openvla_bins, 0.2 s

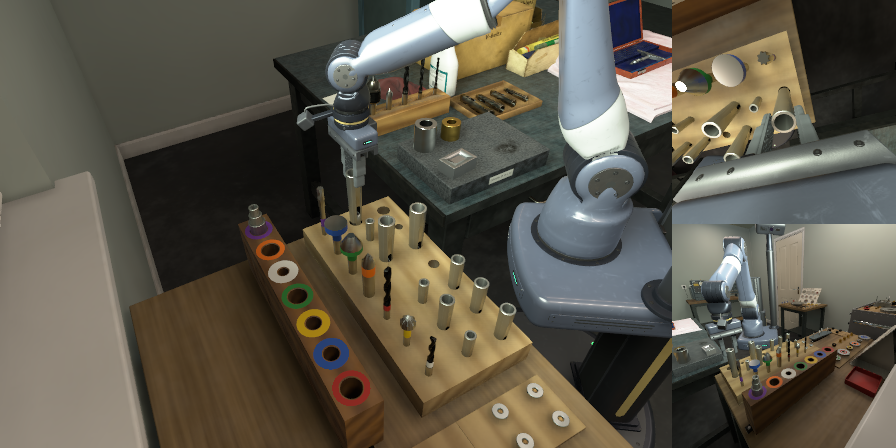R 35 -97 926, 6 74 67, -46 -57 68, 32. Base. Camera 1506, -6 -74 -67

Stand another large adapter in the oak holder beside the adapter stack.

124 108 99 128 128 128 48 128 128 128
